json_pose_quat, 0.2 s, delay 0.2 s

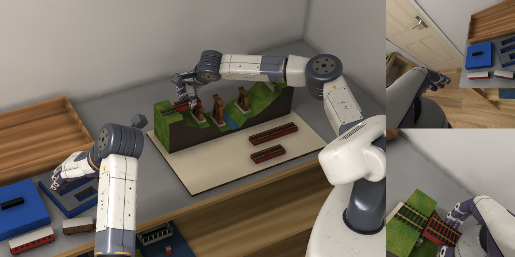R 697 -486 148, 0 0 -100, 83 -56 0, 30, tips 15 25 124, 24 70 125, 7 70 125, -10 43 56, -22 41 51. L 606 155 369, 0 0 -100, -100 0 0, 96, tips 15 12 123, 21 -106 124, 4 -106 125, -13 -107 122, -28 -104 102. Base. Camera -33 927 1373, 34 -69 -64, -88 -47 3
{"right": {"position": [0.697, -0.486, 0.148], "rotation": [0.001, -0.884, -0.467, 0.001], "gripper": 0.030, "thumb": [0.015, 0.025, 0.124], "index": [0.024, 0.070, 0.125], "middle": [0.007, 0.070, 0.125], "ring": [-0.010, 0.043, 0.056], "little": [-0.022, 0.041, 0.051]}, "left": {"position": [0.606, 0.155, 0.369], "rotation": [0.000, 0.708, -0.707, 0.000], "gripper": 0.096, "thumb": [0.015, 0.012, 0.123], "index": [0.021, -0.106, 0.124], "middle": [0.004, -0.106, 0.125], "ring": [-0.013, -0.107, 0.122], "little": [-0.028, -0.104, 0.102]}, "base": [0.000, 0.000, 0.000]}

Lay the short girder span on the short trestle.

{"right": {"position": [0.697, -0.487, 0.143], "rotation": [0.000, -0.885, -0.467, 0.000], "gripper": 0.015, "thumb": [0.017, 0.051, 0.116], "index": [0.022, 0.056, 0.121], "middle": [0.005, 0.056, 0.120], "ring": [-0.010, 0.044, 0.055], "little": [-0.021, 0.041, 0.051]}, "left": {"position": [0.605, 0.155, 0.369]}}
